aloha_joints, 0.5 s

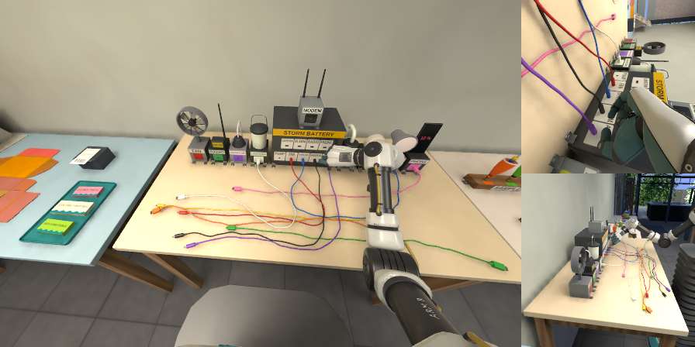R joints 36 18 87 56 -79 -100, 647 -241 80, 72 1 -69, -1 100 0, 9, tips 18 30 106, 18 64 108, 6 43 73, -10 41 64, -22 40 58. Torso joints 333. Base. Camera 96 3 582, 67 6 -74, 8 -100 -1
[0.635, 0.309, 1.527, 0.978, -1.372, -1.746, 0.09, 0.018, 0.030, 0.106, 0.018, 0.064, 0.108, 0.006, 0.043, 0.073, -0.010, 0.041, 0.064, -0.022, 0.040, 0.058, 0.333, 0.000, 0.000, 0.000]

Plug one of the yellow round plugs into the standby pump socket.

[0.410, 0.389, 1.887, 0.837, -1.306, -1.412, 0.09, 0.018, 0.030, 0.106, 0.018, 0.064, 0.108, 0.006, 0.044, 0.074, -0.010, 0.040, 0.065, -0.021, 0.039, 0.060, 0.333, 0.000, 0.000, 0.000]
